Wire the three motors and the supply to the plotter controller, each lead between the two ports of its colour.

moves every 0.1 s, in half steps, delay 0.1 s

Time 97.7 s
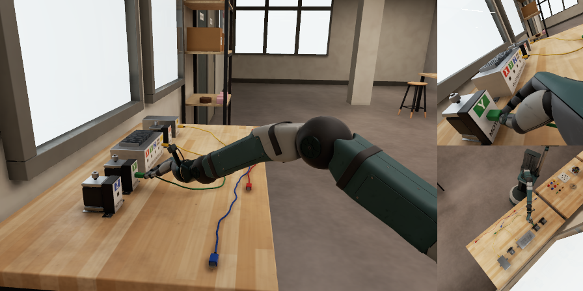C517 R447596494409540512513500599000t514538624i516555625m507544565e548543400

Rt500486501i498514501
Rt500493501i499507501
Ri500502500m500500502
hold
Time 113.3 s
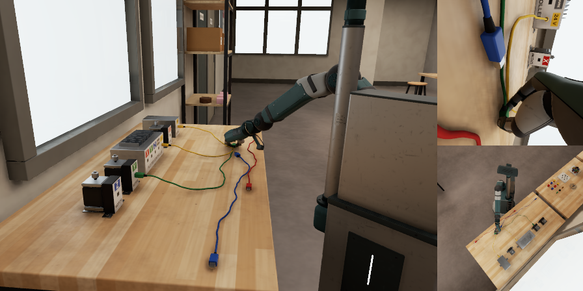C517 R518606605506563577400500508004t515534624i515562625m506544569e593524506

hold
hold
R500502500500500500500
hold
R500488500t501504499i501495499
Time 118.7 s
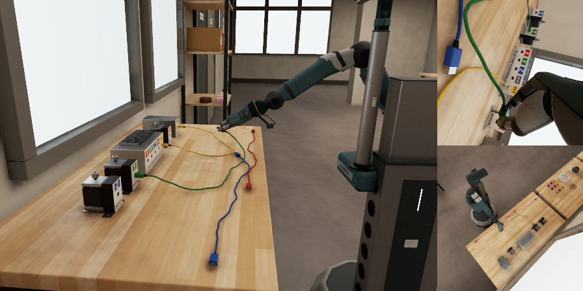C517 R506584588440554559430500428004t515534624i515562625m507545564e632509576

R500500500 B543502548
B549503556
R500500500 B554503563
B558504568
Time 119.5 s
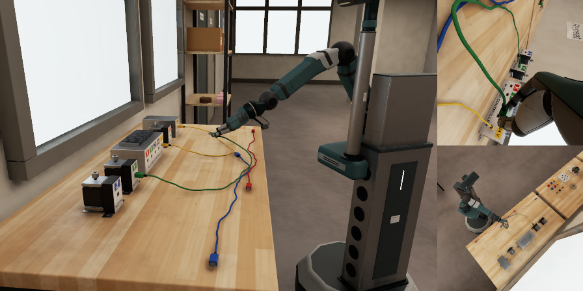C517 R500584566422554532462500408004t515534624i515562626m507545564e622509602

B566505579
B565505578
B563505575
B561504572
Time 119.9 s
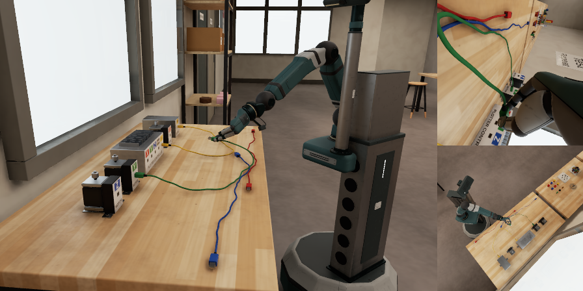C517 R500584552417554512486500401004t515534624i515562626m507545564e610509616

B558504568
B553504563
B548503557
R500500500 B542502548
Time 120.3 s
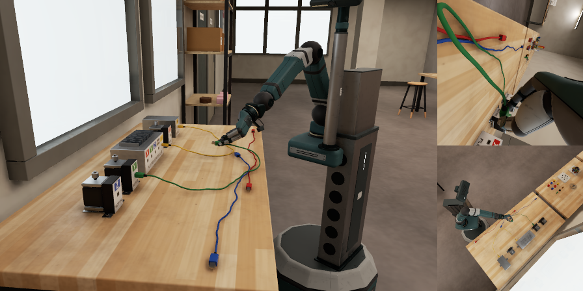C517 R504584539416554494508500400004t515534624i515562626m507545564e597509626

B537502541
B530501534
R500500500 B523501525
B515501516
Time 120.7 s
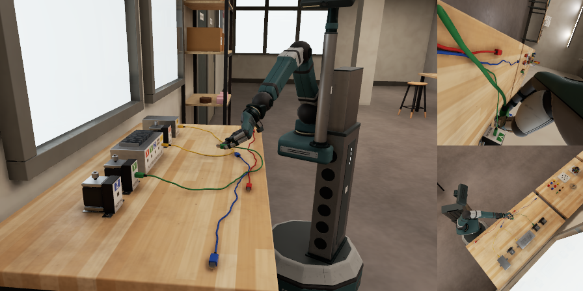C517 R508584531418554482521500402004t515534624i515562626m507545564e587509631

R499498501 B508501508
hold
hold
hold
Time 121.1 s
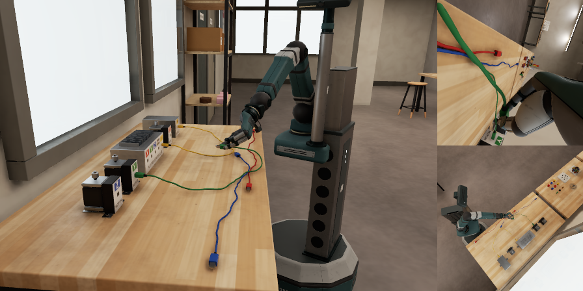C517 R507584531418554480524500403004t515534624i515562626m507545564e584509632

hold
hold
hold
hold
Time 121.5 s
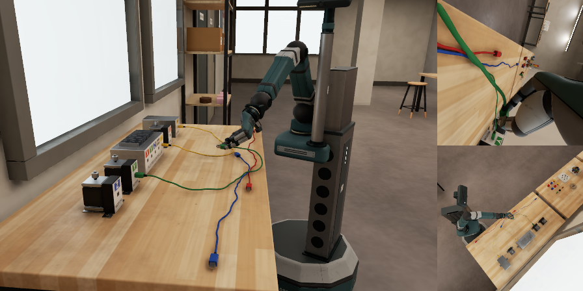C517 R507584531418554480524500403004t515534624i515562626m507545564e584509632

hold
hold
R474506504499506499500 B500500500
R446512512499510496500
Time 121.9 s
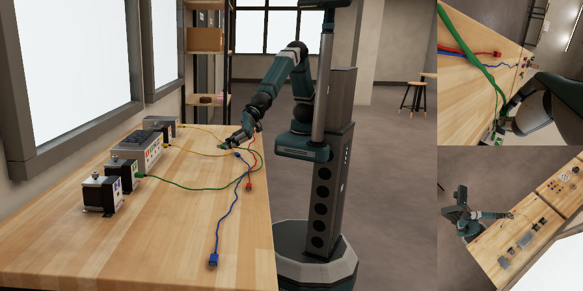C517 R508584530418554480524500403004t515534624i515562626m507545564e585509632

R426518516499514496500
R414520519497516494500
R407522520497518494500t501506498i501494498
R407522520497516494500
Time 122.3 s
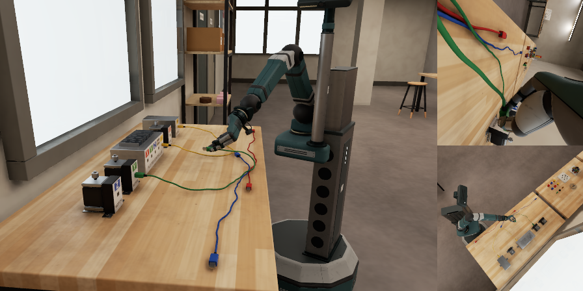C517 R493587533419557487515498401004t515534624i515562626m507545564e578513629

R410520520497516494500t501507498i501492498
R413518520497516494500t502509498i502491498m500500499
R423518516497512497500t502510497i502490497
R434514511499510499500t502512496i502489496
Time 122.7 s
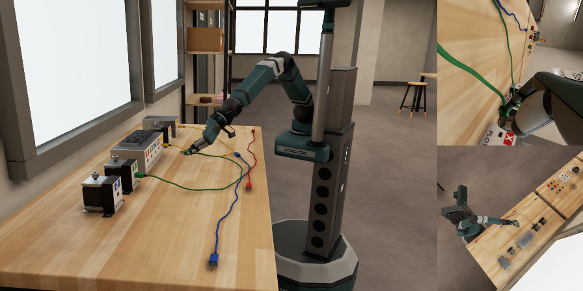C517 R474592538421561496502496400004t515534624i516562625m507545564e568521626

R447510507500506500500t502513496i502488496m500500499
R457508506499504501500t502512496i501489496
R477506505499502501500t501507498i500493498
Rt501505499i500495499
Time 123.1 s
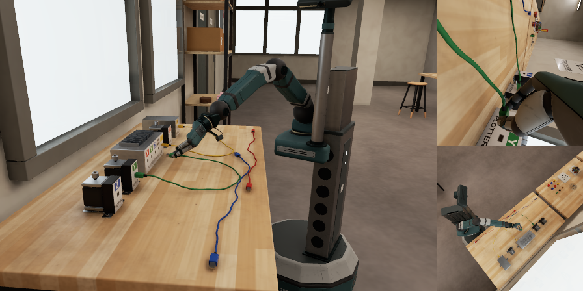C517 R462595539421561500497495400003t515535624i516562625m507545563e561527624

Rm500500501
R500498500500500500500
hold
R496500501
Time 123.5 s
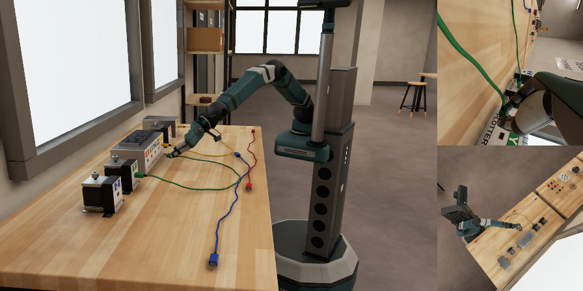C517 R461595539421561500496495400004t515534624i516562626m507545564e561528624

R480502502501502499500
R463504501503504497500
R459504502504504496500
R464502503t501506498m500500501
